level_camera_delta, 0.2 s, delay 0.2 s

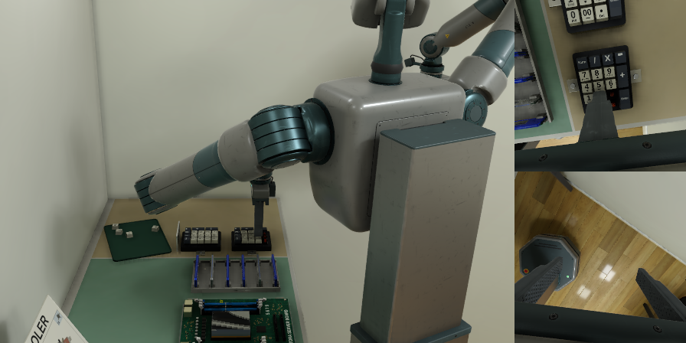R 519 566 1738, 0 100 0, 89 0 46, 128. L 21 843 1583, -1 100 1, -5 -1 100, 0. Base. Camera 889, 1 38 93, 100 -2 0

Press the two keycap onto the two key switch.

R499500503500500500500 L496498500499500499500 B500500500
